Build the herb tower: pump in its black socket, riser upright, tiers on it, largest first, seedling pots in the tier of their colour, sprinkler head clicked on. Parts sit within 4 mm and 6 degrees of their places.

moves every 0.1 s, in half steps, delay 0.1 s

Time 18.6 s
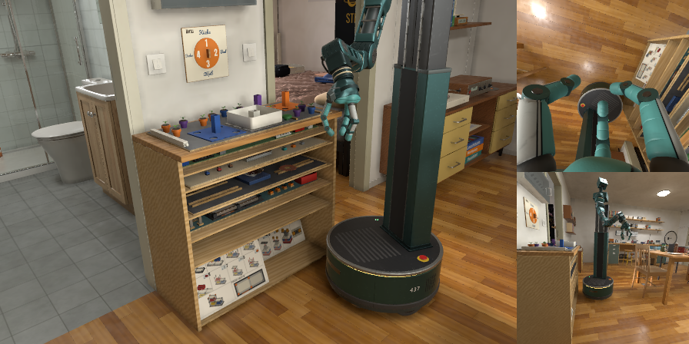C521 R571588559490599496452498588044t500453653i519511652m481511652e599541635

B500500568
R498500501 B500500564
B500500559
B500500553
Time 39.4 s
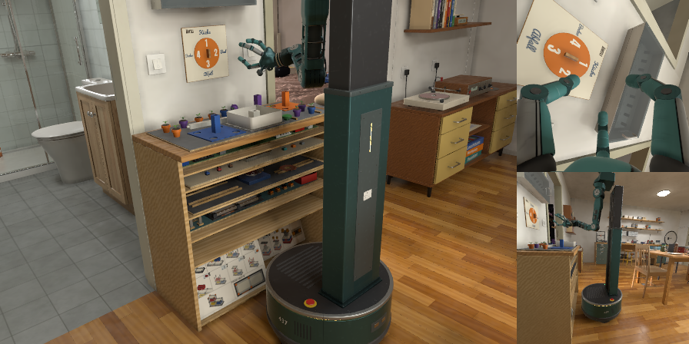C521 R488540735413462531534408483079t500452652i541524653m459524653e553559650

R490550536441524512500
R490548536444526512500
R488548535444526512500
R487548533444526512500
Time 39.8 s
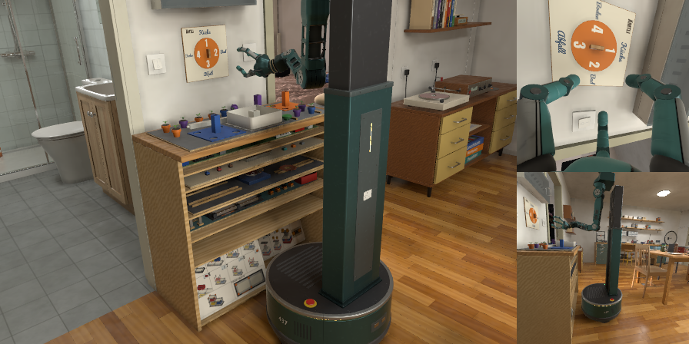C521 R486551744426476562544412518079t500452652i541524653m459524653e553559648

R487548533444526515500
R488548532446526513500
R489548533447528515500
R489548533447530515500
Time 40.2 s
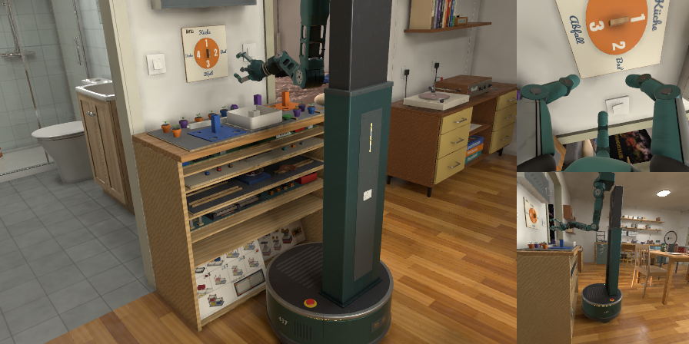C521 R484561751438494578555426538079t500452652i541524653m459524653e551558651

R488548532447530515500
R486548531448530513500
R486548531448532513500
R488548532448534513500
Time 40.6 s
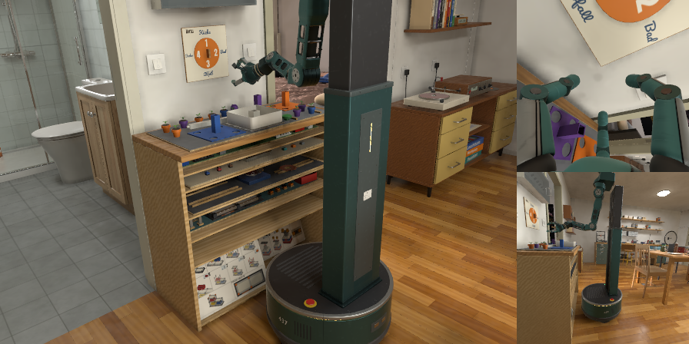C521 R481573759458523588573452548079t500452652i541524653m459524653e546557658

R489548530447534515500
R491548529448534513500
R489550528448534513500
R489552528453534512500
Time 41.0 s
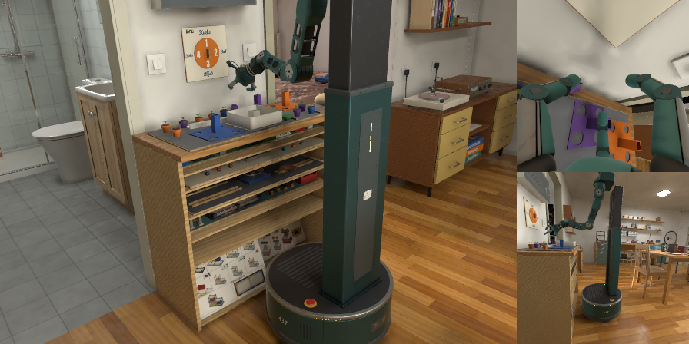C521 R480582764473548583586474543079t500452652i541524653m459524653e542554666

R489554528462528510500
R490556526472520507500
R494548522483512504500
R498536514
